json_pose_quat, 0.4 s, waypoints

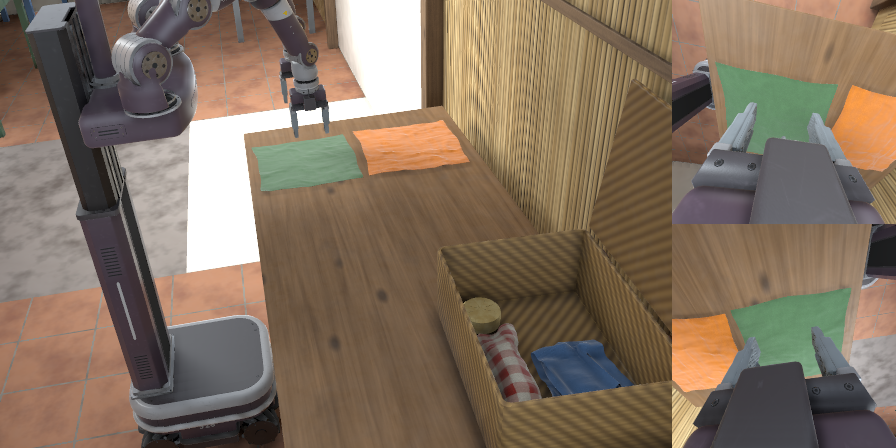R 442 57 168, 0 1 -100, -100 0 0, 75. L 439 316 164, -1 0 -100, 100 -1 -1, 74. Base. Camera 273 -1733 1011, 10 83 -54, 98 -17 -8
{"right": {"position": [0.442, 0.057, 0.168], "rotation": [0.001, -0.708, 0.706, 0.002], "gripper": 0.075}, "left": {"position": [0.439, 0.316, 0.164], "rotation": [0.004, -0.710, -0.705, 0.005], "gripper": 0.074}, "base": [0.000, 0.000, 0.000]}

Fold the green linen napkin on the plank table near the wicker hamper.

{"right": {"position": [0.432, 0.057, 0.077], "gripper": 0.072}, "left": {"position": [0.428, 0.312, 0.076], "rotation": [0.003, -0.709, -0.705, 0.004], "gripper": 0.071}}
